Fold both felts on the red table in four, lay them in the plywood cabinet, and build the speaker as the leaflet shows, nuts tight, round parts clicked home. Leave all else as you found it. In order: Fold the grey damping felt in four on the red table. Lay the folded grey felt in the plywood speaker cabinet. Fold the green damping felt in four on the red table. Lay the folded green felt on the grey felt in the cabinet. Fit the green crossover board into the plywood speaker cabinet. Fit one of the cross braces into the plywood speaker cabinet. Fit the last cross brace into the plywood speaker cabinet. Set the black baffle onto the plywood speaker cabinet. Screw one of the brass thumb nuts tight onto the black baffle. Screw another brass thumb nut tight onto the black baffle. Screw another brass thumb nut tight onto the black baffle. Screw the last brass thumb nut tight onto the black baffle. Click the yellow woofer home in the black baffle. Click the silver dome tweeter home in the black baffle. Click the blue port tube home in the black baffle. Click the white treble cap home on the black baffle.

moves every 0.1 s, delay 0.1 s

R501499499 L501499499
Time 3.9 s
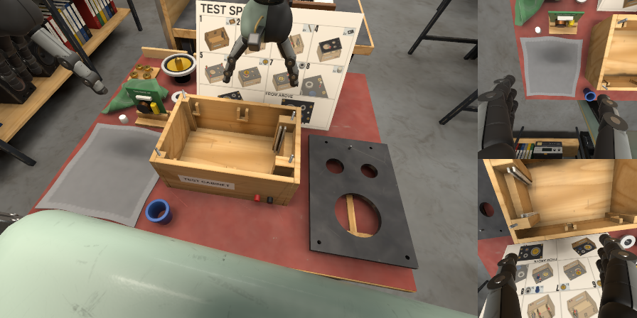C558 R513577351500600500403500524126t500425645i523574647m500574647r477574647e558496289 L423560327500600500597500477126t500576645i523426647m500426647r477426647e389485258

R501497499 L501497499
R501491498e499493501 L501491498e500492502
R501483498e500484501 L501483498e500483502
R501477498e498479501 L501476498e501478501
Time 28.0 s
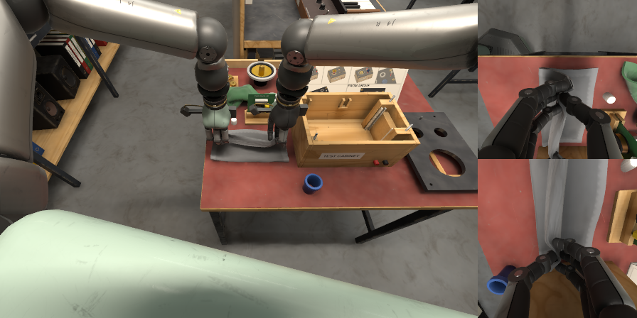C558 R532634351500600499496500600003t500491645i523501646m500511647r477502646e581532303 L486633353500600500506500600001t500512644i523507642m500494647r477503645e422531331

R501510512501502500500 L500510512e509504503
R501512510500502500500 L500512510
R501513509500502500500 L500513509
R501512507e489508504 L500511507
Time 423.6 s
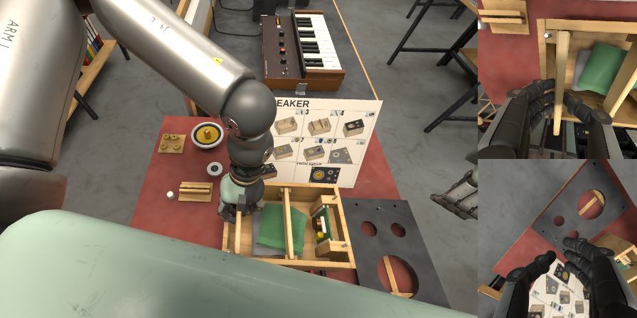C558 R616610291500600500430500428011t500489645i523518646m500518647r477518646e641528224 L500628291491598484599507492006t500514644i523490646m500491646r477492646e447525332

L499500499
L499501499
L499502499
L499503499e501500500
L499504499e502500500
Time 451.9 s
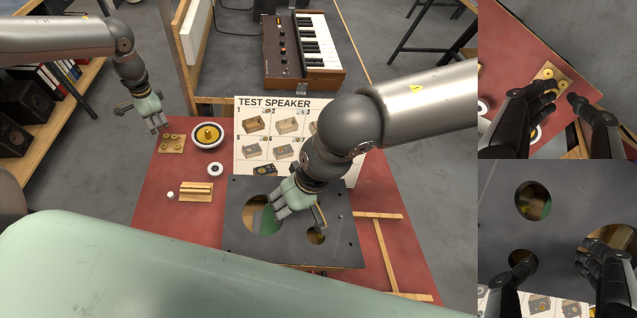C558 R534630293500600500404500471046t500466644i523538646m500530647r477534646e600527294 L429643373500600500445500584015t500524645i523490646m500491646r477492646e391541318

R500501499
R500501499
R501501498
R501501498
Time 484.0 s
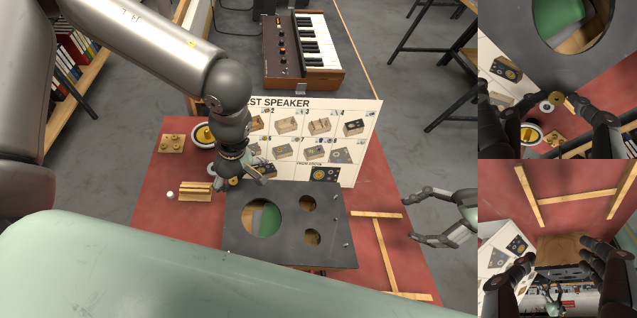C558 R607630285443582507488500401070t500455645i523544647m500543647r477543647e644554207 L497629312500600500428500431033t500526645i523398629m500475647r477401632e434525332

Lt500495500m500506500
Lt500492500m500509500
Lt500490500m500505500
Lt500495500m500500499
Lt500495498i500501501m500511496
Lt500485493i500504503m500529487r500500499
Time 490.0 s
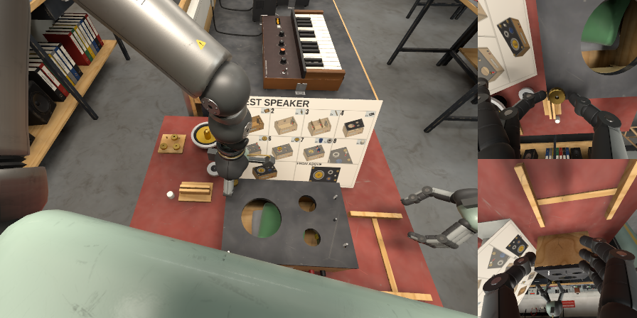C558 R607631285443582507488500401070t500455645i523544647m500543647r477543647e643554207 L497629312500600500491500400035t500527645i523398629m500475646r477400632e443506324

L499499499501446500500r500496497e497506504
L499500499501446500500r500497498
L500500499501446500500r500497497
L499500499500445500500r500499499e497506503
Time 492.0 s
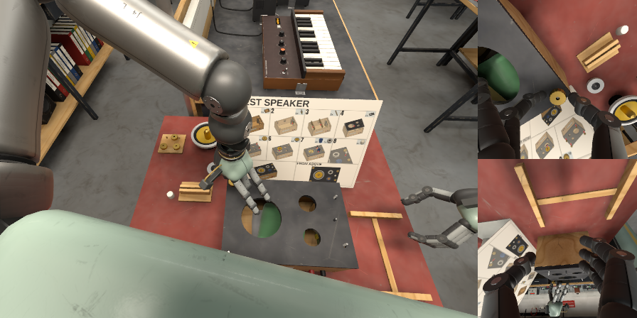C558 R607631285443582507488500401070t500455645i523544647m500543647r477543647e644554207 L497629312500600500421500562035t500527645i523398629m500475646r477399631e436521331

L499499499500445500500
L499500499500445500500e498507502
L499500500501446500500
L499499499501446500500
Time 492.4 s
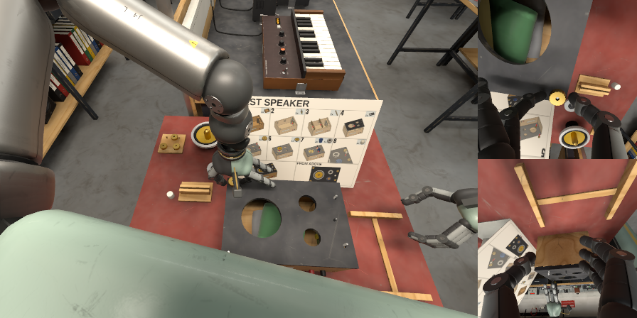C558 R607630285443582507488500401070t500455645i523544647m500543647r477543647e643554207 L497629312500600500401500484035t500527645i523398629m500475646r477399631e435523332

L499499499500457500500e498504502
L498499499500480500500
hold
L499500499
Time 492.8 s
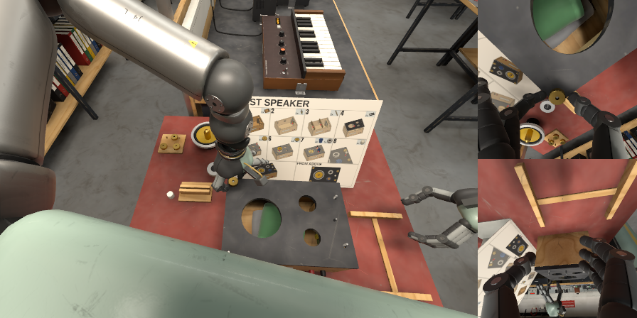C558 R607631285443582507488500401070t500455645i523544647m500543647r477543647e643554207 L497629312500600500427499432035t500527645i523398629m500475646r477399631e434525332

L499500499500500500500
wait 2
Lt500497500m500503500r500498498
Lt500494500m500506500
Lt500491500m500509500
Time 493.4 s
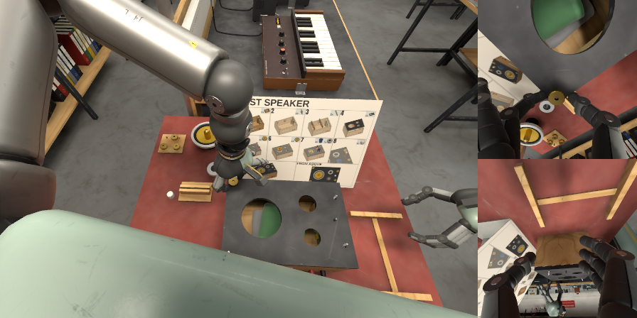C558 R607631285443582507488500401070t500455645i523544647m500543647r477543647e643554207 L497629312499600500427499431032t500526645i523398629m500476646r477400631e435525332

Lt500495500m500504500
Lt500495498i500502502m500510496r500499499
Lt500484493i500505505m500526488r500501501
Lt500474487i500506505m500540477r500504503
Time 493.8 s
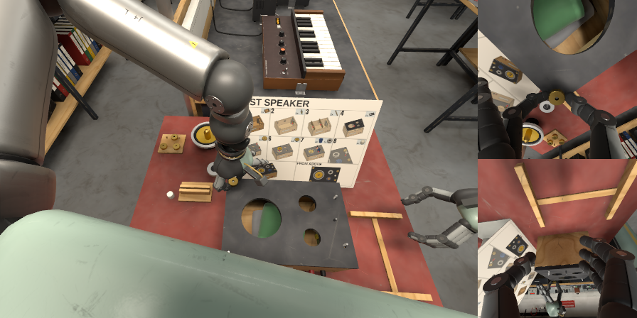C558 R607631285443582507488500401070t500455645i523544647m500543647r477543647e643554207 L497629312499600500427499431023t500521644i523398630m500480646r477401632e435525332

Lt500473486i500506505m500540476r500506505
L499499499500506499500t500472486i500506505m500541475r500506505
L499498499500516499500t500474488i500506505m500539478r500507505
L499498499500529500500t500480492i500507505m500531485r500506504
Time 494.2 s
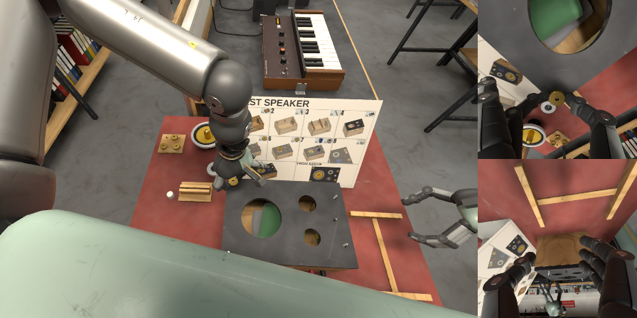C558 R607631285443582507488500401070t500455645i523544647m500543647r477543647e643554207 L497630312500600500423500436020t500519644i523406636m500482645r477407637e434525332

L499499499500541500500t500486495i500507504m500523491r500505503e504494498
L499498499500549500500t500487495i500504503m500522491r500501500
L499498499500551500500t500483493i500503502m500526488r500497498
L499499499500551500500t500480491i500503502m500531485e503494498
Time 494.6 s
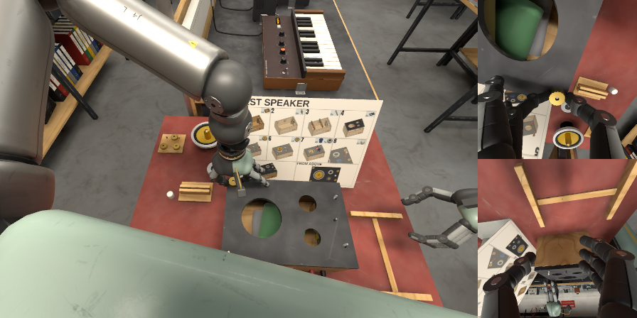C558 R607631285443582507488500401070t500455645i523544647m500543647r477543647e643554207 L497629312500600500400500495021t500520644i523412641m500481646r477417644e435523332

L499499499500551500500t500477490i500501500m500535482
L499499499500551500500t500474488m500538479
L499499499500551500500t500471485i500501500m500541475e503493498
L499499499500552500500i500503502
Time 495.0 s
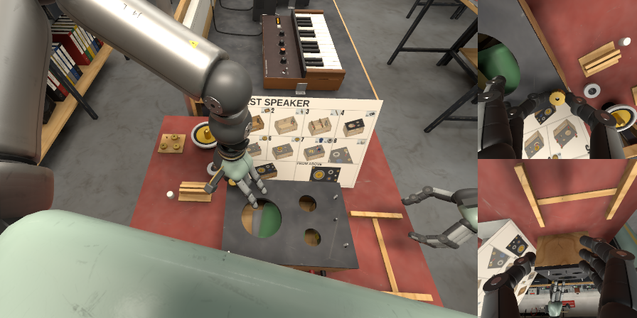C558 R607630285443582507488500401070t500455645i523544647m500543647r477543647e643554207 L497629312500600500424500565020t500520644i523414642m500482646r477415642e436521331

L499499499500552500500i500505502
L499498499499551500500i500503502e503493497
L499498499499551500500
L500499499500551500500i500502501
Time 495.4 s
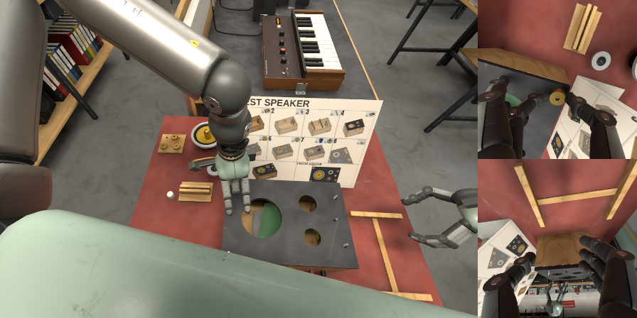C558 R607631285443582507488500401070t500455645i523544647m500543647r477543647e644554207 L497630312500600500492500600020t500520644i523418644m500482645r477415642e437518330

L499498498500551500500i500500499e504494498
L499498498500552500500
L499499498500552499500i500501500e503493497
L499498498500551499500i500503501
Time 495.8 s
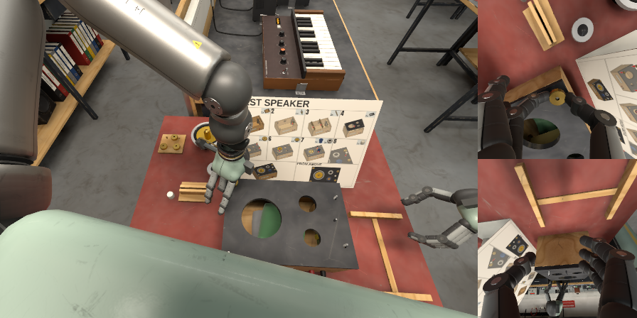C558 R607631285443582507488500401070t500455645i523544647m500543647r477543647e643554207 L497630312500600500564500577020t500520644i523419643m500482645r477415642e438516329

L499498498500551500500
L499498498500551500500e504494497
L499498498500551500500
L499498498500551500500
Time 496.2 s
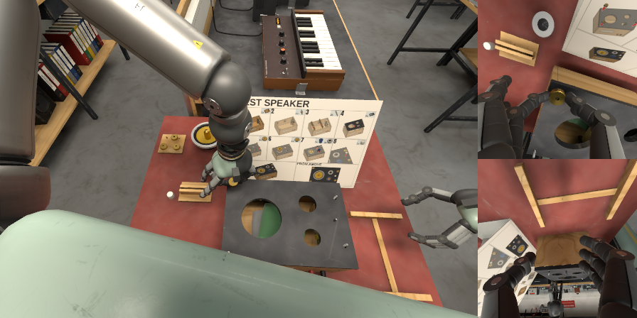C558 R607631285443582507488500401070t500455645i523544647m500543647r477543647e643554207 L497630312500600500599500511020t500520644i523422645m500482646r477415642e439513328

L498498498499551500500e503493496
L498498498499552500500
L498498498500552500500
L498498498500551500500e504493497
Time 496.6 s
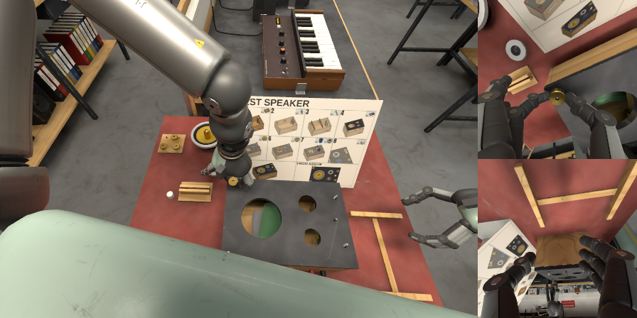C558 R607631285443582507488500401070t500455645i523544647m500543647r477543647e643554207 L497629312500600500578500438020t500520644i523422645m500482646r477414642e441510326

L498498498500551500500
L498498498500551500500e504493496
L497498498499551500500
L497498499499545500500
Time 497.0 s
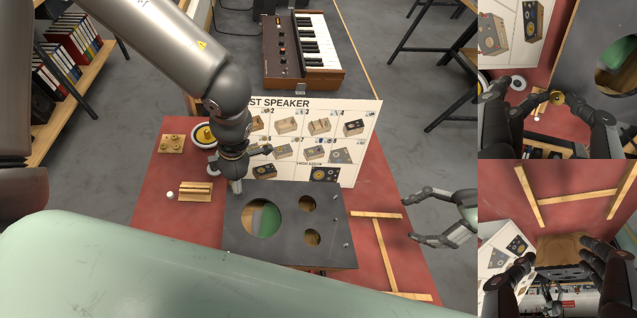C558 R607631285443582507488500401070t500455645i523544647m500543647r477543647e643554207 L497630312500600500514500401020t500519644i523422645m500482646r477414642e443508325

L497498499500536500500e503494497
L497498499500522500500
L498498499500509500500
hold
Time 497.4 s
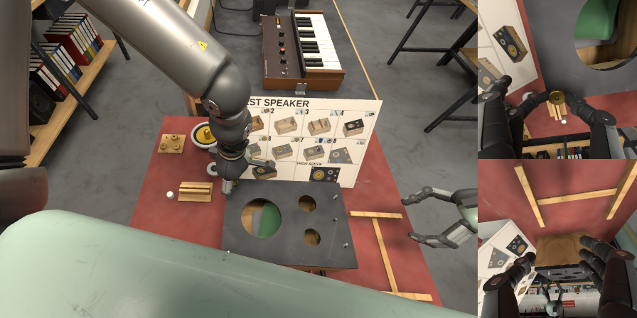C558 R607631285443582507488500401070t500455645i523544647m500543647r477543647e643554207 L497630312500600500468500405020t500519644i523422645m500482646r477414642e444506324

hold
Lt500485494m500523490r500498499
L497499499t500499500m500501500r500499500
Lt500501500m500499500
Lr500501500
Lt500501500
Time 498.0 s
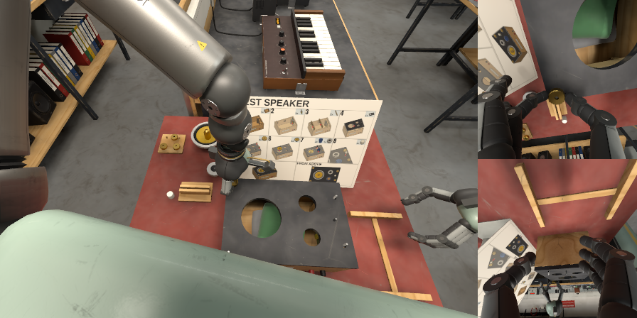C558 R607631285443582507488500401070t500455645i523544647m500543647r477543647e643554207 L497630312500600500468500405024t500521644i523422645m500479647r477415642e444506324

Lt500501500i500498499m500500499r500498499
Lt500504500m500498500
Lt500504500r500495497
Lt500502500m500498500
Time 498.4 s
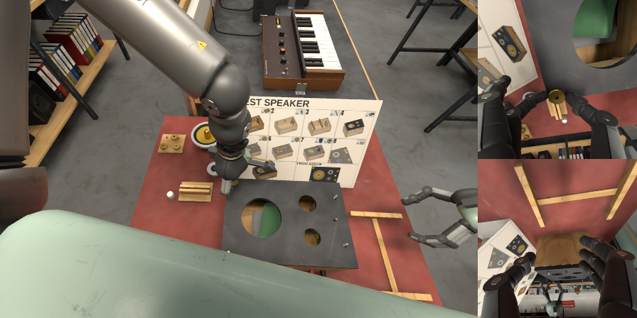C558 R607631285443582507488500401070t500455645i523544647m500543647r477543647e643554207 L497630312500600500468500405028t500523644i523421644m500478646r477415643e444506324

Lt500501500i500493497r500494496
Lt500501500i500488494r500490493
Lt500502500i500486492m500499500r500492495
L499499499500488500500i500487491r500490492
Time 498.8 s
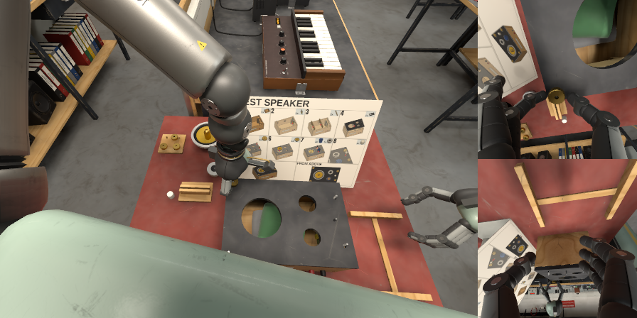C558 R607631285443582507488500401070t500455645i523544647m500543647r477543647e643554207 L497630312500600500468500405031t500525644i523412640m500476646r477409639e444506324

L499499499500466500500i500489492r500492494
L499499500500451500500i500492494r500493494e497506503
L500500500501446500500r500495495
L499500499501445500500
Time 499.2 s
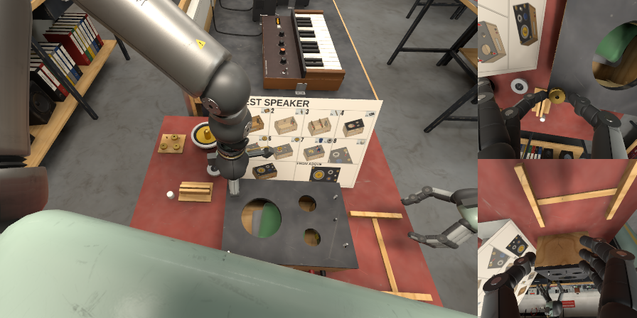C558 R607631285443582507488500401070t500455645i523544647m500543647r477543647e643554207 L497629312500600500521500402033t500526644i523398630m500476646r477400632e442507325

L499500499500445500500i500499499e496507504
L499499499500445499500r500498499
L499499499501445500500i500498498r500499500
L499499499501445500500e498506503
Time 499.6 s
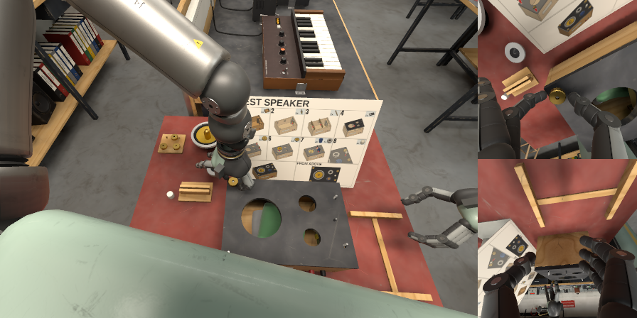C558 R607631285443582507488500401070t500455645i523544647m500543647r477543647e643554207 L497629312500600500586500450033t500526644i523399631m500476646r477397628e440510327

L499499499500445500500
L499500499500446500500
L499500499500445500500e499506503
L499500499501445500500
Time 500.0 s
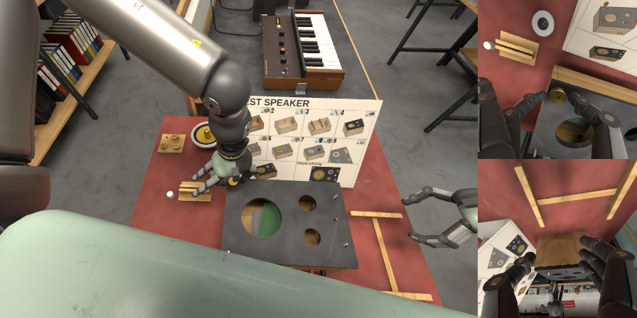C558 R607630285443582507488500401070t500455645i523544647m500543647r477543647e643554207 L497629312500600500596500529033t500526644i523399631m500476646r477397629e439514328

L499500499501445500500
L499499499500445500500e497507503
L499499500500445500500
L498500500500446500500e498506502
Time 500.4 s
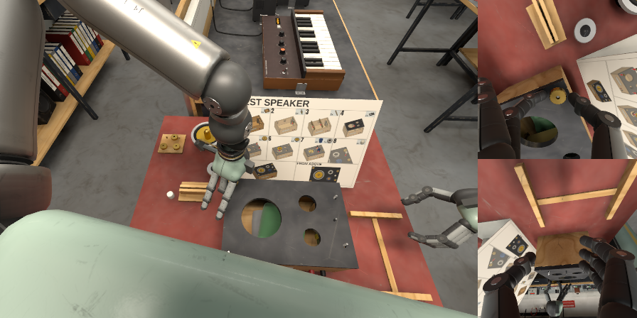C558 R607631285443582507488500401070t500455645i523544647m500543647r477543647e643554207 L497629312500600500543500590033t500526644i523399631m500476646r477397629e438516329

L499500499501445500500
L499499499501445500500
L499499499500445500500e498506502
L499499499500445500500
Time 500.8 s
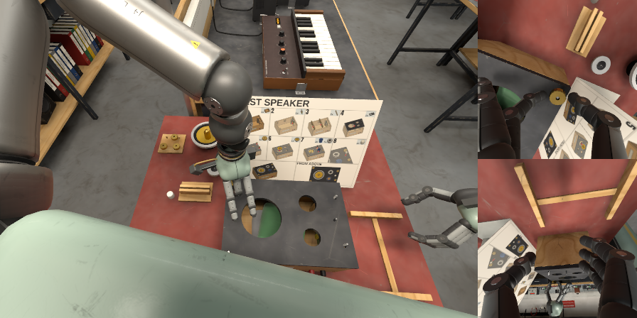C558 R607631285443582507488500401070t500455645i523544647m500543647r477543647e643554207 L497629312500600500462500593033t500526644i523399631m500476646r477397629e437519330

L499499499500445500500
L499500499501445500500e499506503
L499500499501445500500
L499499499500445500500e498505502
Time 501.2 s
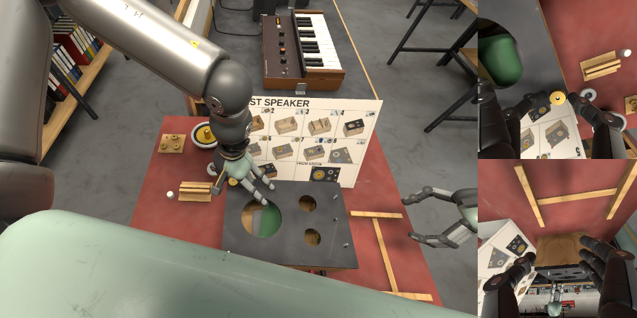C558 R607630285443582507488500401070t500455645i523544647m500543647r477543647e644554207 L497630312500600500406499535033t500526644i523399631m500476646r477397629e436522331

L499499499500446499500
L498500499500446500500
L498500499500445500500e500505501
L499499499501457500500
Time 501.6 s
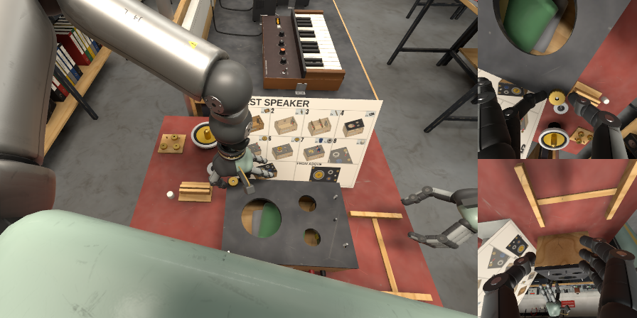C558 R607631285443582507488500401070t500455645i523544647m500543647r477543647e644554207 L497630312500600499411499455033t500526644i523399631m500476646r477397629e434525332

L499499499501480500500
L499500499500495500500
hold
hold
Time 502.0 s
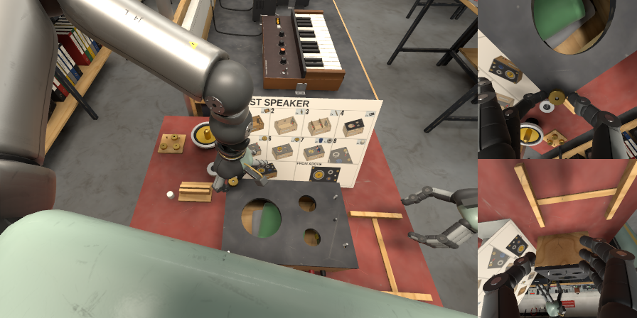C558 R607631285443582507488500401070t500455645i523544647m500543647r477543647e643554207 L497630312500600500428500431033t500526644i523399631m500476646r477397629e434525332

Lt500498500i500498498m500503500
L499499499t500494500m500506500
Lt500491501m500509501
Lt500497500m500501500
Lt500495498i500499499m500511496r500501501
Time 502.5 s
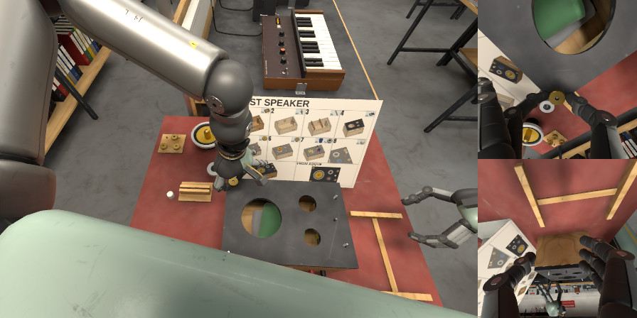C558 R607631285443582507488500401070t500455645i523544647m500543647r477543647e643554207 L497630312500600500428500431024t500522645i523400631m500480647r477397629e435525332

Lt500485493i500502501m500526487r500504503
Lt500476488i500505504m500538478r500507506
Li500506505r500506505
L498499499500505500500t500474488i500504503m500539478r500506505
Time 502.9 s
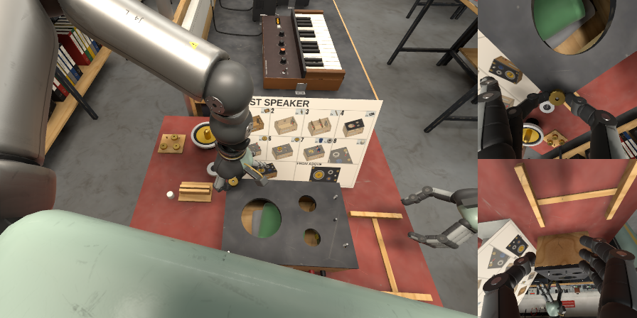C558 R607631285443582507488500401070t500455645i523544647m500543647r477543647e643554207 L497630312500600500427500431021t500520644i523406636m500482645r477402633e435525332

L498499499500514500500i500503502m500540477r500506505
L498499499500524500500t500474487i500503502r500506504
L499499499500535500500i500503502m500541476
L499498499500542500500t500479491i500504502m500534483r500504503e503493498
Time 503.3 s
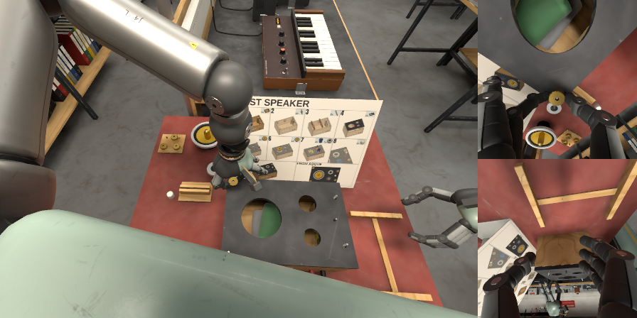C558 R607631285443582507488500401070t500455645i523544647m500543647r477543647e643554207 L497630312500600500412500453020t500520644i523410639m500482645r477410639e435525332

L499498499500543500500t500485494i500504502m500526489r500506504
L499499499500543500500t500482493i500503502m500530486r500505503
L499499499499543500500t500479491i500505502m500534483r500501500e501496499
L499499499499543500500t500476489i500504502m500537479r500499499
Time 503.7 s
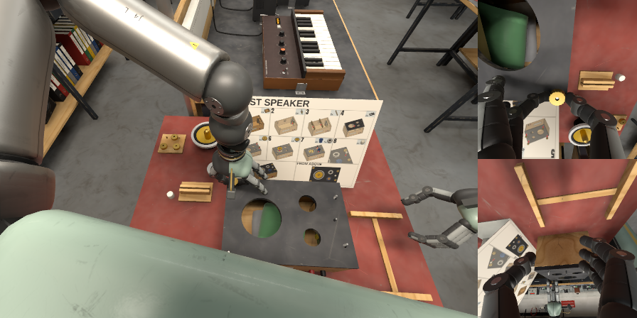C558 R607631285443582507488500401070t500455645i523544647m500543647r477543647e643554207 L497630312500600500401500516021t500520644i523414642m500482646r477415643e435523332

L499499499500544500500t500473487i500502501m500540476r500501500e503493498
L499499499500543500500t500472486i500503501m500541475r500503502
L499499499500543500500r500504502
L499499499500543500500
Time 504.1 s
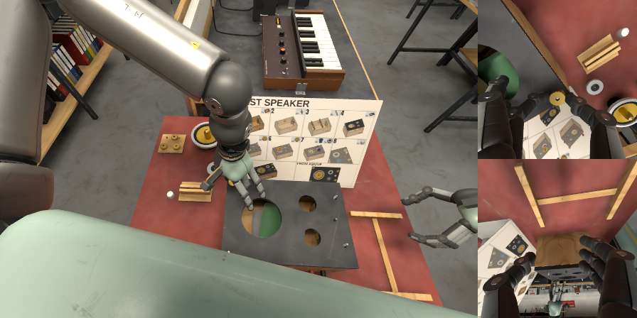C558 R607631285443582507488500401070t500455645i523544647m500543647r477543647e644554207 L497630312500600500432500573020t500520644i523419644m500482645r477416643e436521331

L499499499500543500500i500502501r500501500e503493498
L499498499500543500500r500502500
L500498499500543500500
L499499499499539500500r500503501
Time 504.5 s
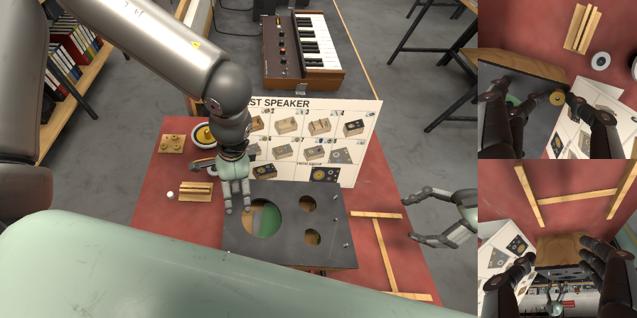C558 R607631285443582507488500401070t500455645i523544647m500543647r477543647e644554207 L497630312500600500490500600020t500520644i523422645m500482645r477420644e437519330

L499499499500530500500e502495498
L499498498500519500500
L500498498500508500500t500474487i500501500m500538478r500502501
Lt500479490m500531484
